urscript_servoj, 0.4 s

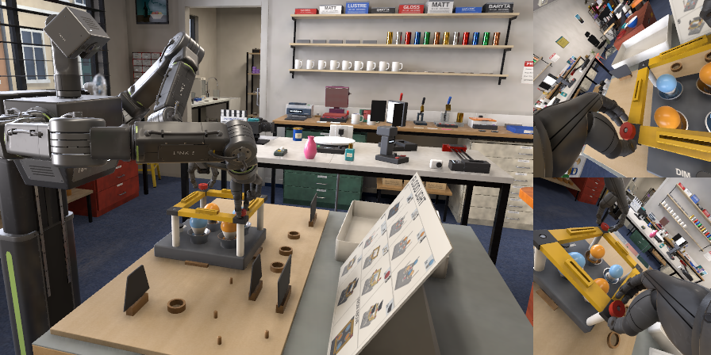R joints 97 31 -98 62 131 -74 -70, 592 -120 162, 0 0 -100, -11 99 0, 30, tips 12 18 104, 20 60 106, 5 61 106, -8 34 56, -18 32 49. L joints 136 6 -127 121 95 -74 141, 425 52 163, 0 1 -100, -76 -65 0, 30, tips 13 -18 104, 20 -61 105, 5 -61 105, -9 -34 55, -18 -33 50. Torso joints 735. Base. Camera 860 -964 476, -23 94 -26, 97 25 3
servoj([1.6846, 0.5337, -1.7017, 1.0874, 2.2949, -1.2961, -1.2286]) # right
rq_move(160) # right
set_thumb([0.012, 0.018, 0.104]) # right
set_index([0.020, 0.060, 0.106]) # right
set_middle([0.005, 0.061, 0.106]) # right
set_ring([-0.008, 0.034, 0.056]) # right
set_little([-0.018, 0.032, 0.049]) # right
servoj([2.3795, 0.1093, -2.2226, 2.1179, 1.6542, -1.2868, 2.4669]) # left
rq_move(159) # left
set_thumb([0.013, -0.018, 0.104]) # left
set_index([0.020, -0.061, 0.105]) # left
set_middle([0.005, -0.061, 0.105]) # left
set_ring([-0.009, -0.034, 0.055]) # left
set_little([-0.018, -0.033, 0.050]) # left
set_torso([0.735])
set_base([0.000, 0.000, 0.0000])

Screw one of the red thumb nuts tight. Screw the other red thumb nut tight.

servoj([1.6852, 0.5514, -1.7073, 1.1197, 2.2847, -1.2572, -1.1819]) # right
rq_move(238) # right
set_thumb([0.012, 0.022, 0.104]) # right
set_index([0.020, 0.050, 0.106]) # right
set_middle([0.005, 0.051, 0.106]) # right
set_ring([-0.008, 0.034, 0.055]) # right
set_little([-0.017, 0.032, 0.049]) # right
servoj([2.3763, 0.1174, -2.2270, 2.1301, 1.6238, -1.2705, 2.4460]) # left
rq_move(202) # left
set_thumb([0.013, -0.022, 0.104]) # left
set_index([0.020, -0.052, 0.105]) # left
set_middle([0.005, -0.053, 0.105]) # left
set_ring([-0.009, -0.033, 0.055]) # left
set_little([-0.018, -0.033, 0.049]) # left
set_base([0.000, 0.000, -0.0001])
